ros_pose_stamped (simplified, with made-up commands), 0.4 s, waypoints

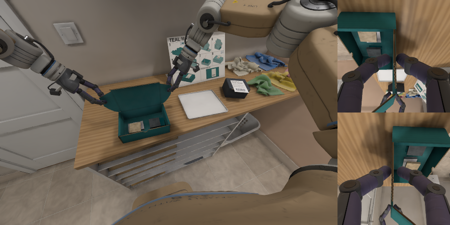R 509 -142 164, 0 50 -87, -100 1 0, 7, tips 0 -12 146, 0 12 147. L 509 140 164, 3 -50 -86, 100 6 0, 7, tips 0 12 146, 0 -12 147. Base. Camera 101 -22 481, 63 -18 -76, -28 -96 0
right_pose: {position: {x: 0.5094, y: -0.1417, z: 0.1644}, orientation: {x: -0.679, y: 0.688, z: 0.181, w: 0.182}}
right_gripper: {position: 0.0074}
right_thumb: {thumb_x: 0.0000, thumb_y: -0.0117, thumb_z: 0.1462}
right_index: {index_x: 0.0000, index_y: 0.0123, index_z: 0.1467}
left_pose: {position: {x: 0.5088, y: 0.1399, z: 0.1640}, orientation: {x: 0.663, y: 0.701, z: -0.179, w: 0.190}}
left_gripper: {position: 0.0074}
left_thumb: {thumb_x: 0.0000, thumb_y: 0.0116, thumb_z: 0.1459}
left_index: {index_x: 0.0000, index_y: -0.0124, index_z: 0.1468}
base: {forward: 0.0000, left: 0.0000, turn_left: 0.000}

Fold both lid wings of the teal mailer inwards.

right_pose: {position: {x: 0.5101, y: -0.1420, z: 0.1648}, orientation: {x: -0.678, y: 0.686, z: 0.183, w: 0.188}}
right_gripper: {position: 0.0000}
right_thumb: {thumb_x: 0.0000, thumb_y: -0.0034, thumb_z: 0.1444}
right_index: {index_x: 0.0000, index_y: 0.0022, index_z: 0.1439}
left_pose: {position: {x: 0.5086, y: 0.1400, z: 0.1640}, orientation: {x: 0.663, y: 0.701, z: -0.179, w: 0.190}}
left_gripper: {position: 0.0000}
left_thumb: {thumb_x: 0.0000, thumb_y: 0.0043, thumb_z: 0.1441}
left_index: {index_x: 0.0000, index_y: -0.0023, index_z: 0.1440}
base: {forward: 0.0000, left: 0.0001, turn_left: 0.001}
